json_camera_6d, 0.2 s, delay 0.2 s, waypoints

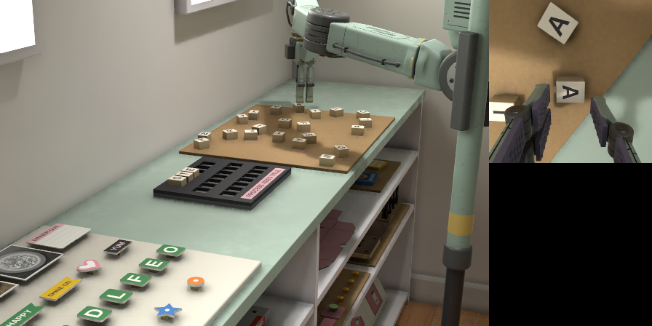R 157 -188 2224, 0 95 30, -20 -29 93, 39. Base. Camera 547, 0 -95 -30
{"arm": {"position": [0.157, -0.188, 2.224], "rotation": [-0.979, 0.061, -0.194, -0.203, -0.291, 0.935], "gripper": 0.039}, "base": [0.000, 0.000, 0.000]}

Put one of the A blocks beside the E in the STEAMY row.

{"arm": {"position": [0.156, -0.189, 2.223], "rotation": [-0.979, 0.062, -0.196, -0.205, -0.294, 0.934], "gripper": 0.039}, "base": [0.000, 0.000, 0.000]}
